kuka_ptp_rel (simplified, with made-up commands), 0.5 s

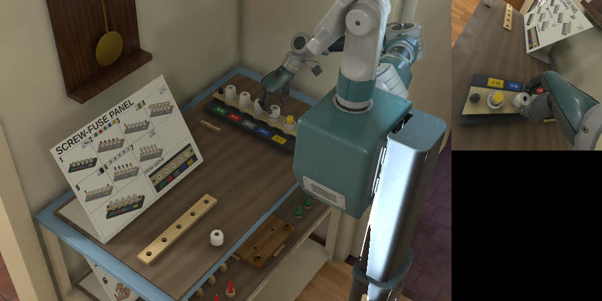R joints 48 75 -68 83 120 -55 -77, 474 -375 102, 0 0 -100, 42 91 0, 27, tips 13 26 124, 24 69 125, 6 68 124, -10 40 61, -21 40 55. Torso joints 760. Base. Camera -354 931 1309, 46 -58 -67, -79 -62 0

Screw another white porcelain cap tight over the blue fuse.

PTP_REL {A1 -0.86, A2 6.31, A3 -5.07, A4 14.56, A5 -33.50, A6 21.83, A7 60.46}
GRIP(12.3)
SET_ring({ring_x 0.1, ring_y 0.5, ring_z -3.0})
SET_little({little_x -0.6, little_y 0.2, little_z -2.5})
